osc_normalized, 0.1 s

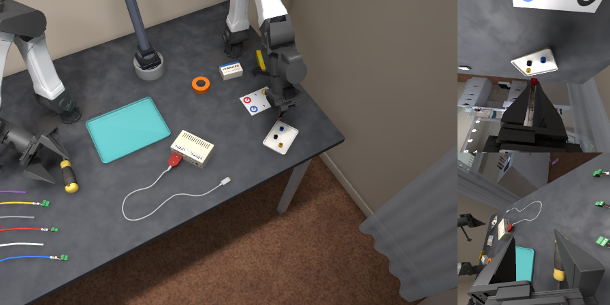R 309 -368 899, 66 57 -49, 26 -78 -57, 75. L 415 247 864, 50 -5 -86, 14 99 2, 12. Camera 870 -221 1730, -41 27 -87, 49 87 4

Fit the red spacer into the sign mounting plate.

[0.000, 0.000, 0.000, 0.000, 0.000, 0.000, -1.00, -0.131, -0.020, 0.024, -0.003, 0.003, -0.034, 0.96]
